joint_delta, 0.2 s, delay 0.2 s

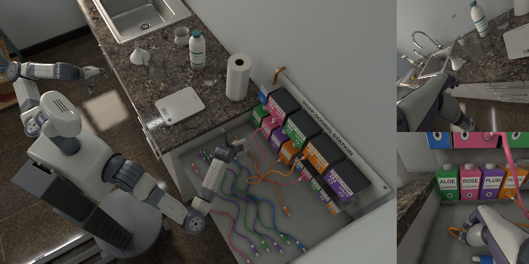R joints -4 46 14 105 34 -59 69, 547 -487 26, 47 36 -81, 60 -80 0, 0, tips 13 40 125, 17 49 125, 7 45 64, -10 43 56, -22 41 51. L joints 94 60 -59 139 80 -103 74, 401 199 272, 0 0 -100, -100 0 0, 96, tips 15 12 123, 21 -106 124, 4 -106 125, -13 -107 122, -28 -104 102. Torso joints 627. Base. Camera -152 -688 1375, 42 26 -87, 47 -88 -4

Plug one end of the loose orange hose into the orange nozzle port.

R500498499498496503499500t502508497i501493497m500499501r500499501l501500501
